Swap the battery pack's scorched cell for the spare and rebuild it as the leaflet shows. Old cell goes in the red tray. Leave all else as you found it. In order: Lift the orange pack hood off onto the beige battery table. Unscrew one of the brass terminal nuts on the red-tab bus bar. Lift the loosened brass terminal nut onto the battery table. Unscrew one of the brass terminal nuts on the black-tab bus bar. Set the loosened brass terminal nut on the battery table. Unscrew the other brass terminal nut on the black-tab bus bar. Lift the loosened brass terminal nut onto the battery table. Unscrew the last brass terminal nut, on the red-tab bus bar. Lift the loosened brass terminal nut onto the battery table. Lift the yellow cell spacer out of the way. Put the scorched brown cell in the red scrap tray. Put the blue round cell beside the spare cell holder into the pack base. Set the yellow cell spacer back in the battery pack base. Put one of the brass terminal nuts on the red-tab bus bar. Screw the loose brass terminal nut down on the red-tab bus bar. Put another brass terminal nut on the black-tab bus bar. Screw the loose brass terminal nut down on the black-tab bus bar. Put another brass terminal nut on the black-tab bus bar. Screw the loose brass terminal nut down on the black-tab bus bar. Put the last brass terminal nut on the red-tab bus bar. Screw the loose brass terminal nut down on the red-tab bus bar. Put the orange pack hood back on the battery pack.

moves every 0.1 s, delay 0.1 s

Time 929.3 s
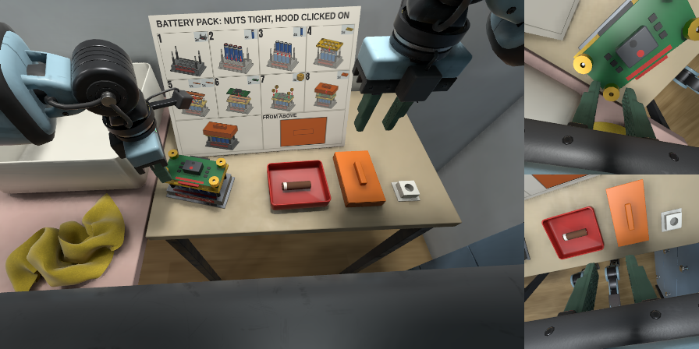C558 R543574318500600500600500505035e613537290 L450606318500600500550500413029e382538282 E497558

L500500500500443500500
L500500500500443500500e500499500
L500500500500443500500
L500500500500442500500
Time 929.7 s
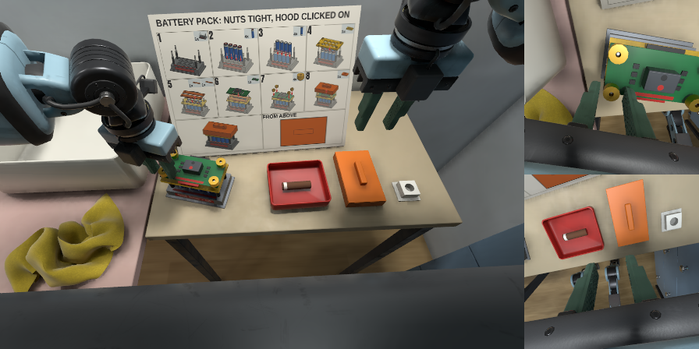C558 R543573318500600500600500505035e613536290 L450605318500600500598500481029e382537282 E497558

L500500500500442500500e500500500
L500500500500443500500
L500500500500443499500
L500501500500443499500e499500499
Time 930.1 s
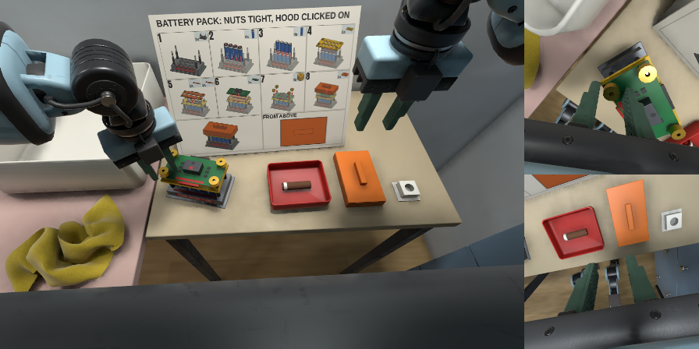C558 R543573318500600500600500505035e613537290 L450605318500600500578500563029e383537282 E497558

L500500500500443500500
L500499500500446500481
L500500500500466500500
L500500500500488500500
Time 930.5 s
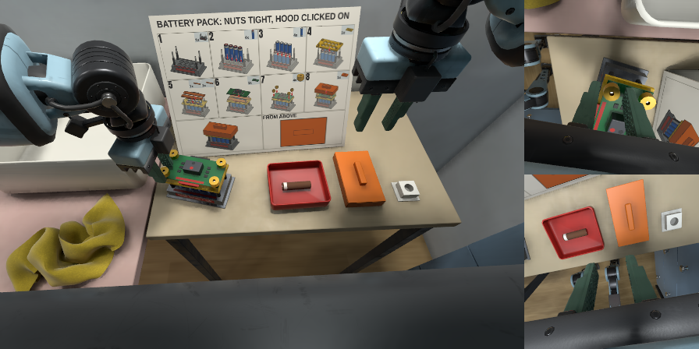C558 R543574318500600500600500505035e613537290 L450606318500600500505500600023e382538282 E497558

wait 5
L500501500
hold
hold
L500501500500522500500e500497500
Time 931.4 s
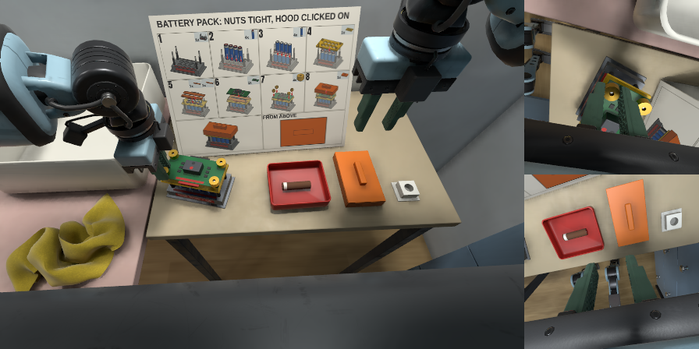C558 R543574318500600500600500505035e613537290 L450606318500600500495500600018e382538282 E497558

L500501500500545500500
L500501500500553501500
L500501500500553501500
L500501500500553500500e500498500
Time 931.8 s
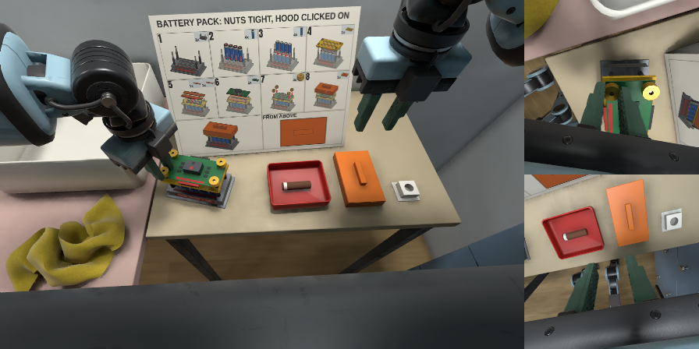C558 R543574318500600500600500505035e613537290 L450606318500600500554500584018e382538282 E497558

L500501500500553500500
L500501500500554501500
L500501500500554501500
L500501500500553500500e500498500
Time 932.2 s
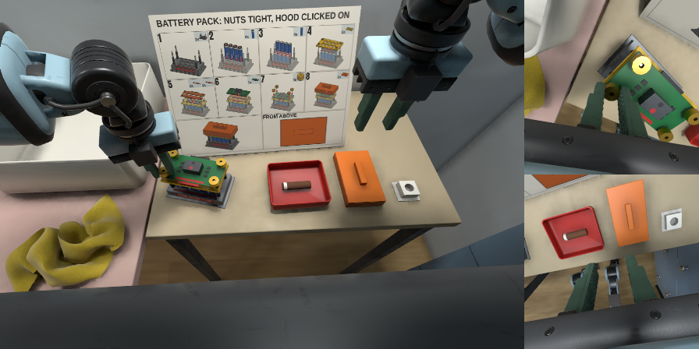C558 R543573318500600500600500505035e613537290 L450606318500600500598500519018e382537282 E497558

L500501500500553500500
L500501500500553500500
L500501500500553500500
L501501500500553501500e501499501
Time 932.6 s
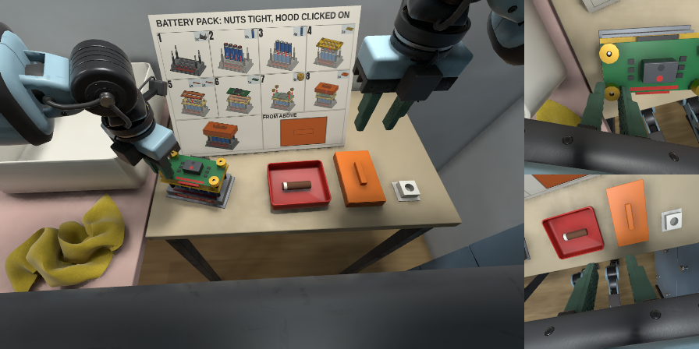C558 R543573318500600500600500505035e613536290 L450606318500600500582500443018e382537282 E497558

L501501500500553501500
L501501500500554500500
L501501500500554500500e500499500
L501501500500553500500
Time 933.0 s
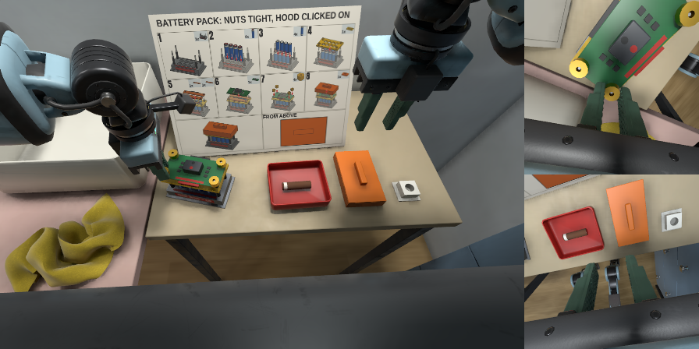C558 R543573318500600500600500505035e613536290 L450606318500600500516500401018e382537282 E497558

L501501500500553500500
L501501500500553500500
L501501500500551500500e502498501
L501501500500539500500
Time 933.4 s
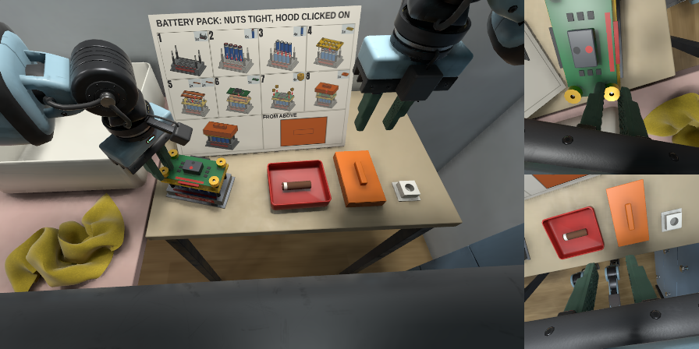C558 R543573318500600500600500505035e613536290 L450606318500600500441500419018e382537282 E497558

L500500500500488500500
hold
hold
hold
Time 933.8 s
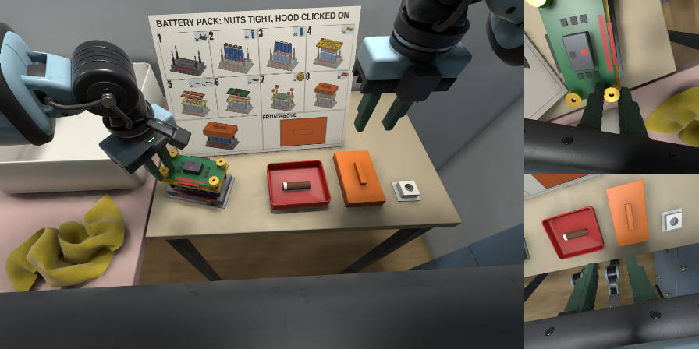C558 R543574318500600500600500505035e613537290 L450606318500600500442500419018e383537282 E497558

hold
L499500501500499500515
hold
R501502501 L500500500500500500505
R505510503
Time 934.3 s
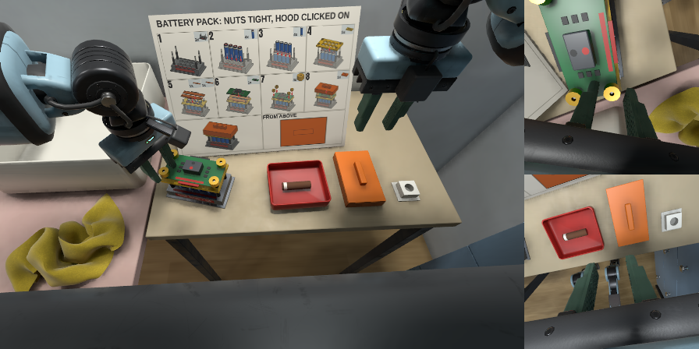C558 R543574318500600500600500505035e613537290 L450606318500600500443500418033e382537282 E497558

R510521505 L501498500
R516534508 L500493500
R519543511 L500485500
R520547511 L500473500
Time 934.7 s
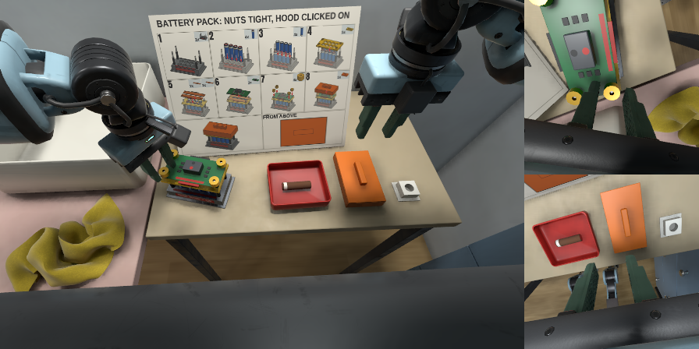C558 R547582320499600500600501505035e616541287 L450605318500600500442500418029e383536282 E497558

R517547509 L498463499500500500505
R511545505 L493458499
R504538502 L486457499
R501523501 L479456500
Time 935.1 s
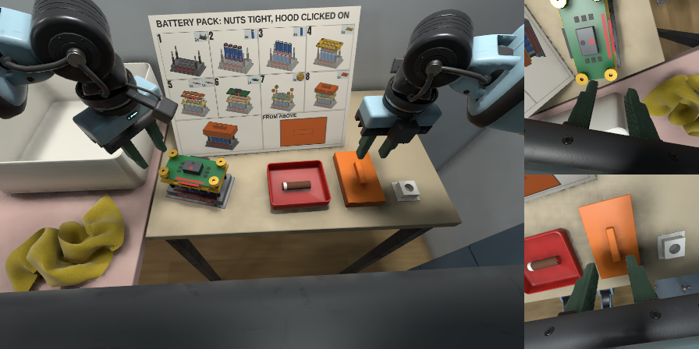C558 R554603324499600499600501505035e619550283 L449590318500600500442500418034e381530280 E497558

R500510500 L472460500
L463473500e481492477
Re500497501 L456488500e478498473
L450498500e477504471
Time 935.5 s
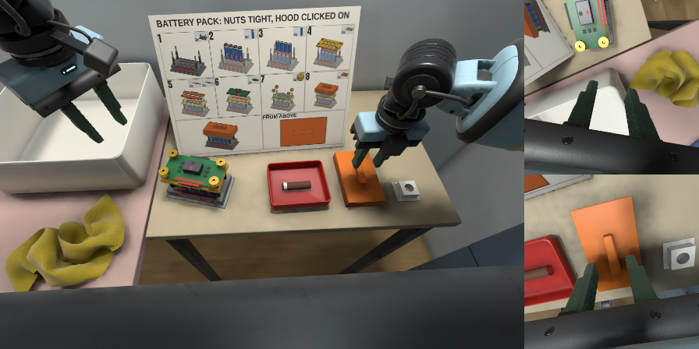C558 R554609324499600500600501505035e620553283 L437573318500600500442500418034e374525272 E497558

L448501501500500500504
R500501500 L446503501
L450503501
L460503500
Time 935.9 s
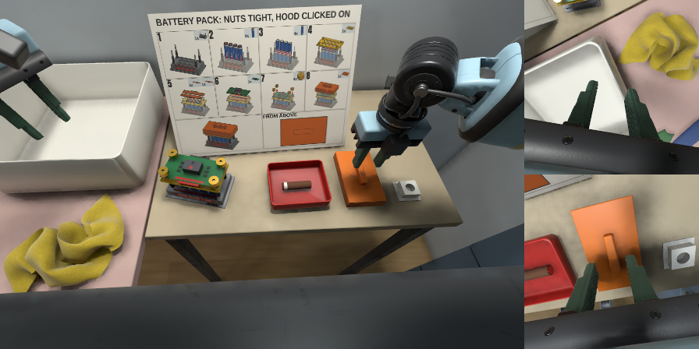C558 R554608324499600500600501505035e620552283 L414573318501600500442500418034e365527259 E497558

L473502500
L487501500500500501497
hold
hold
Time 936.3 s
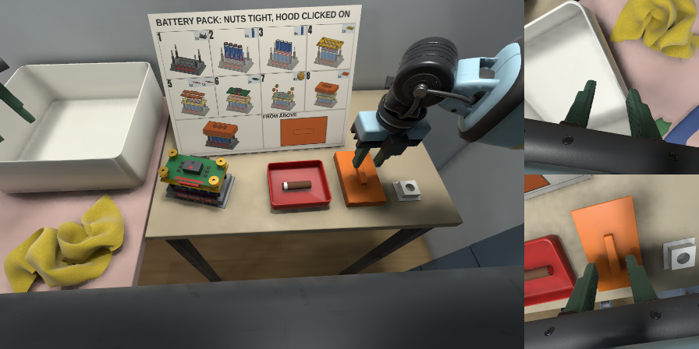C558 R554608324499600500600501505035e620552283 L402573319500600500442500418036e361530253 E497558

hold
hold
R500506500
R500512500
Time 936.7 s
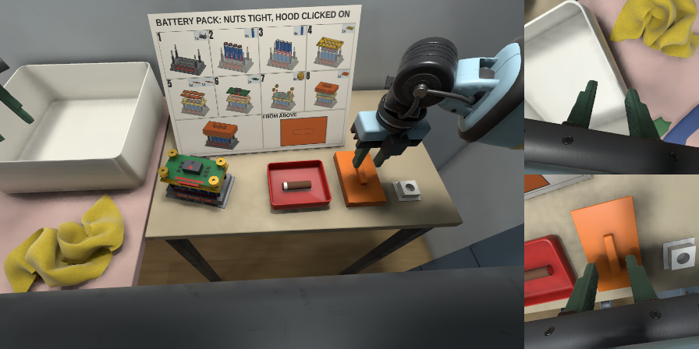C558 R554608324499600500600501505035e620552283 L402573319500600500442500418035e361530253 E497558

R500518499500499500500
R500519500
R500516500
R500511500500500500472
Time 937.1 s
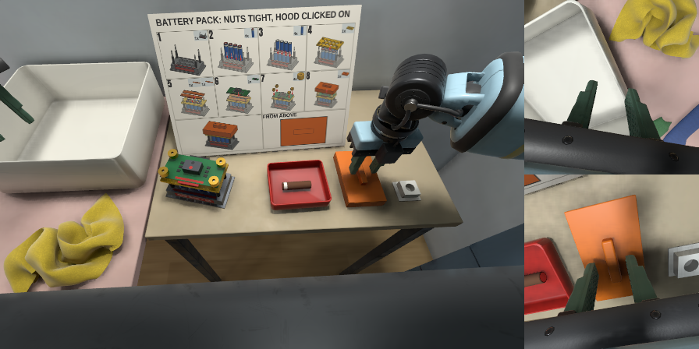C558 R554615323499600500600501506035e619555282 L402573319500600500442500418035e361530253 E497558

R500506500
hold
hold
hold
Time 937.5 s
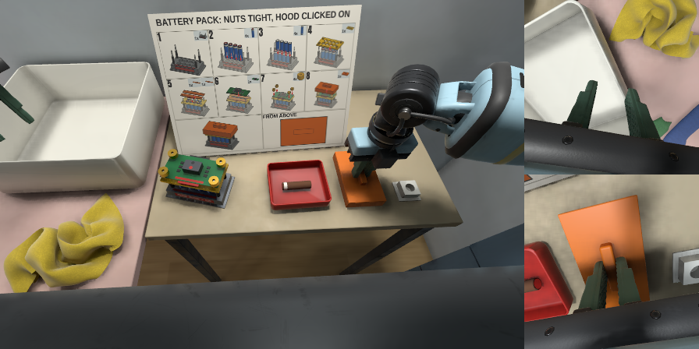C558 R554618323499600500600501506014e619556282 L402573319500600500442500418035e361530253 E497558

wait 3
R500491500
R500481500
R500470500
R500462500e501482502
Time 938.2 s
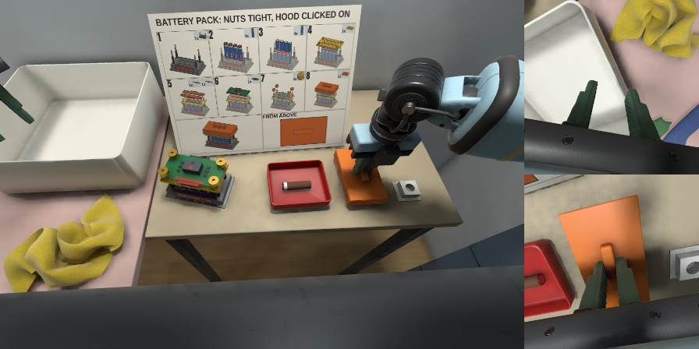C558 R554614323499600500600501506013e619555282 L402573319500600500442500418035e361530253 E497558

R500458500e501480502
R498460500500499500500e498482504
R486470501500494500500
R472480503500488500500
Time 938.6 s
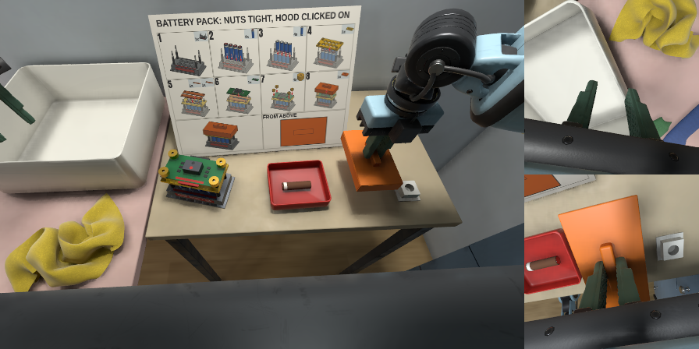C558 R554598324499600500600501507013e620547283 L402574319500600500442500418035e361530253 E497558

R459490506500482499500
R450496507500478500500
R446499507500477500500
R446500507501476500500
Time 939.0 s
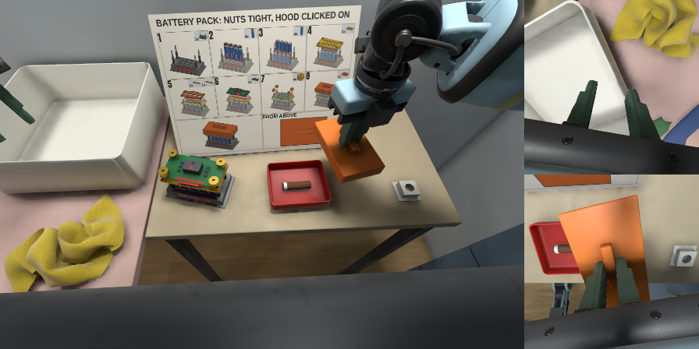C558 R537592326500600499595500531013e607546293 L402574319500600500442500418035e361530253 E497558

R447500506501476500500
R447500506500476500500e451496518
R447500507500476500500e452494514
R447499507501476501500
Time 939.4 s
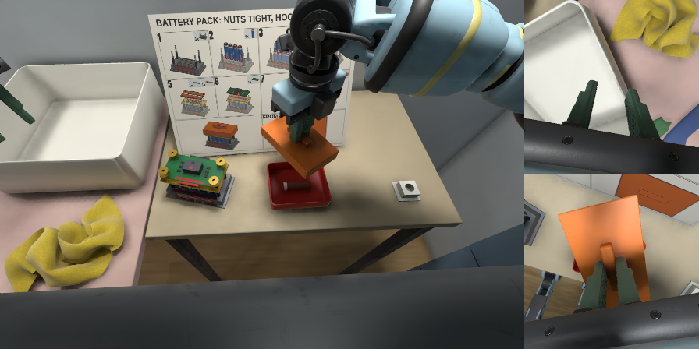C558 R514592329500600499577500563013e586545303 L402574319500600500442500418035e361530253 E497558

R447499507501477501500
R447500507501477500500
R446500506501476500500
R448499506501477500500
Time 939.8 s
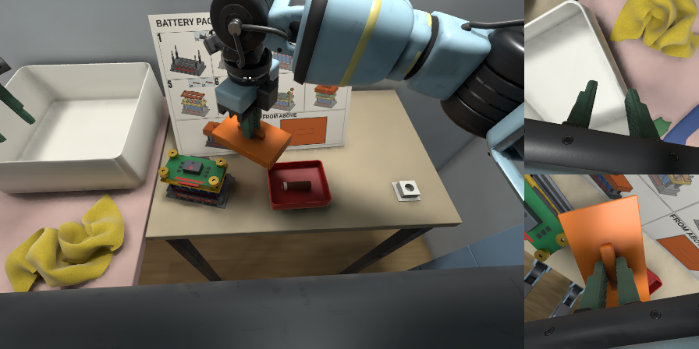C558 R491592332500600500550500586013e564544307 L402574319500600500442500418035e361530253 E497558

R458499505500481500500
R471499504500487501500
R485500503501493501500
hold
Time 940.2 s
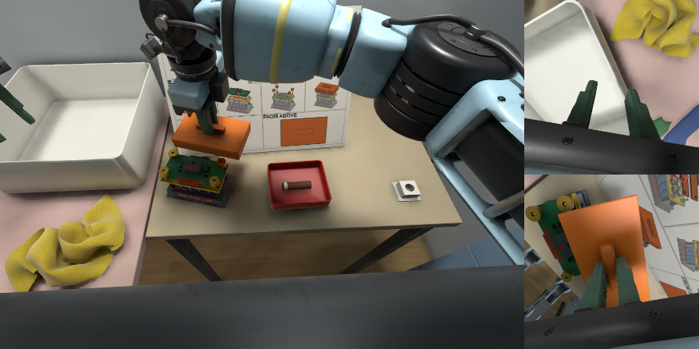C558 R472592334500600499524501597013e544542305 L402574319500600500442500418035e361530253 E497558

hold
hold
R497500494
R493500487
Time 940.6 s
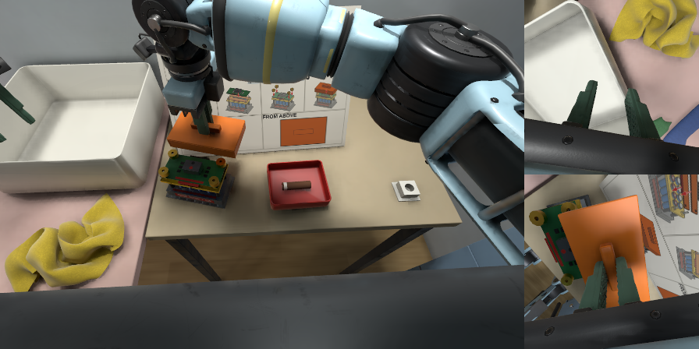C558 R471592334499600500522500598013e543542305 L402574319500600500442500418035e361530253 E497558

R490500480
R488501476
R487502474499499500500
R488504476
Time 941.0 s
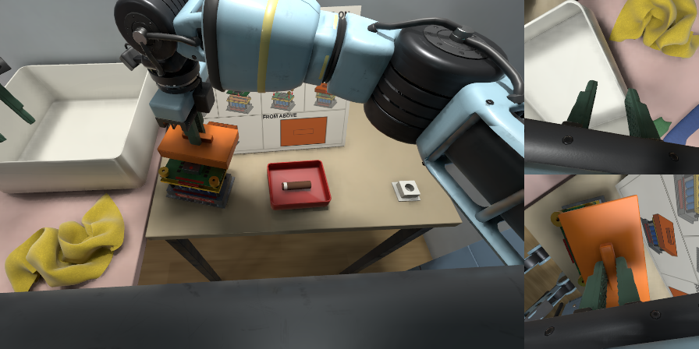C558 R467592326499600500522500598013e541542304 L402574319500600500442500418035e361530253 E497558

R491509484
R496513492
R499513497
R500510499
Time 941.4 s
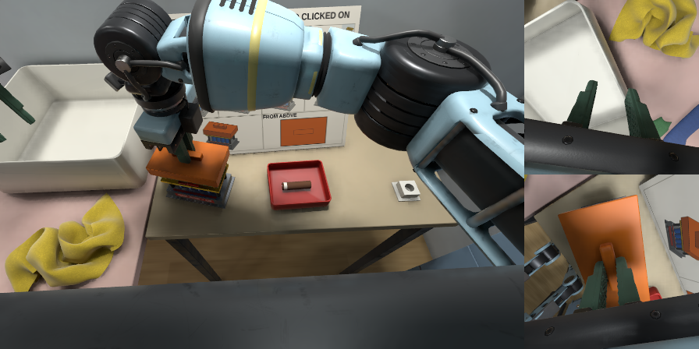C558 R463596319499600499521501598013e539545304 L402574319500600500442500418035e361530253 E497558

R500505500
hold
hold
R500500501
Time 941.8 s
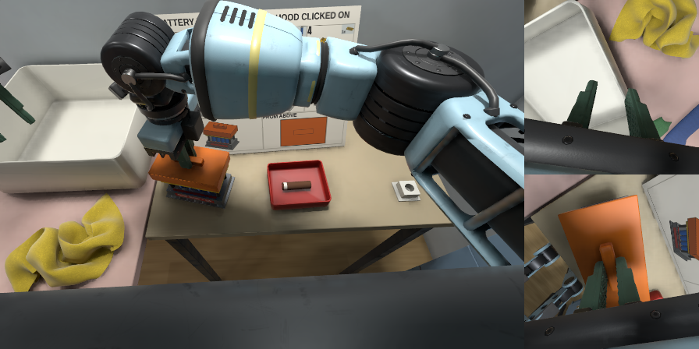C558 R463599319499600499521501598013e539546304 L402574319500600500442500418035e361530253 E497558

R500501501
R500502501
R500503501
R500504500
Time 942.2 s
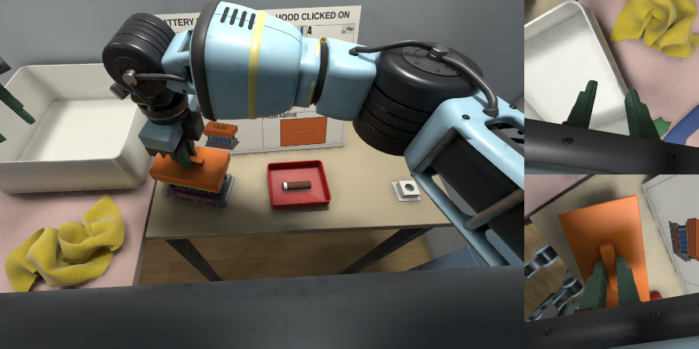C558 R463599319499600499521501598013e539546304 L402574319500600500442500418035e361530253 E497558

R501505500
R501505500
R500505500
R500505500
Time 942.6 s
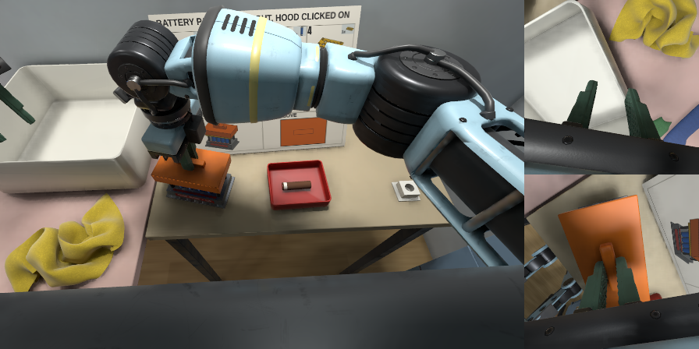C558 R463602319499600499521501598013e539547304 L402574319500600500442500418035e361530253 E497558

R500504500
R500504500
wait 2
R500500500
hold
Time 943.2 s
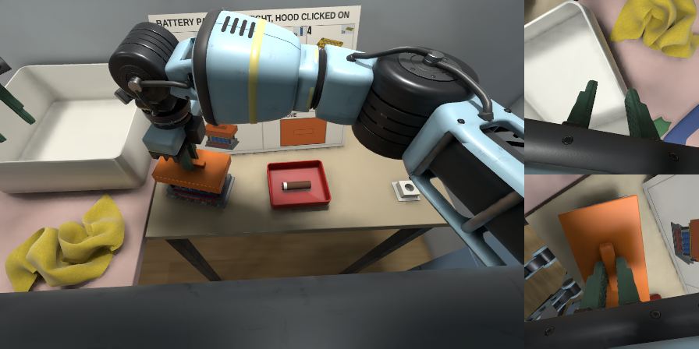C558 R463602320499600499521501598013e539548304 L402574319500600500442500418035e361530253 E497558

hold
hold
R500500500500500500515
R500500500500500500509
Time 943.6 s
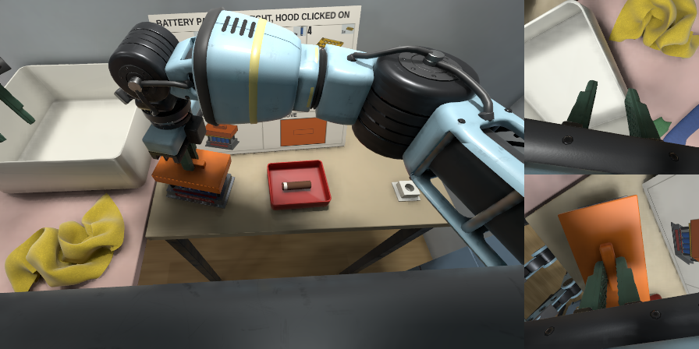C558 R463602320499600499521501598013e539548304 L402574319500600500442500418035e361530253 E497558

hold
hold
R500501500500500500514
R500502500
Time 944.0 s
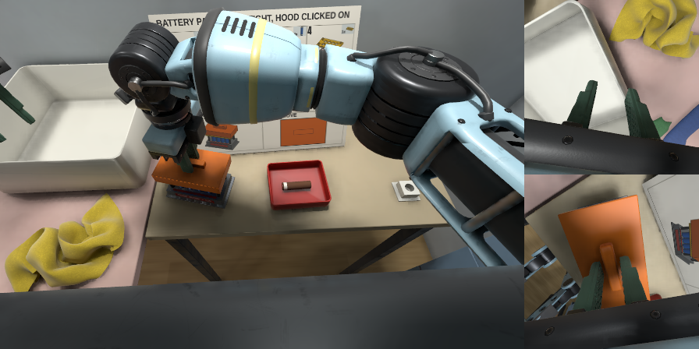C558 R463602319499600499521501598023e539548304 L402574319500600500442500418035e361530253 E497558

R500499500501500500500
R500489499
R502478497500500500512
R508470492
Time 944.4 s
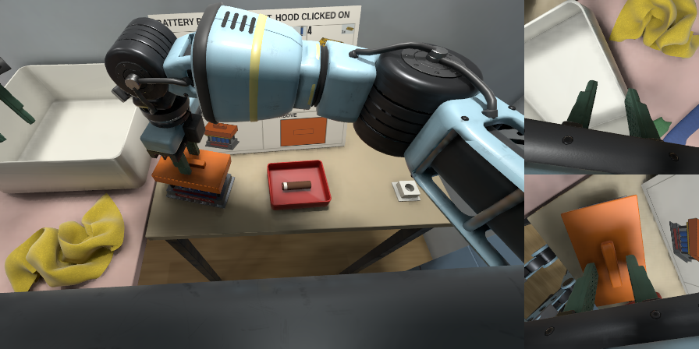C558 R463599319499600500521500598043e539547304 L402574319500600500442500418035e361530253 E497558

R515466486500500500512
R522465478
R524467476
R521474480
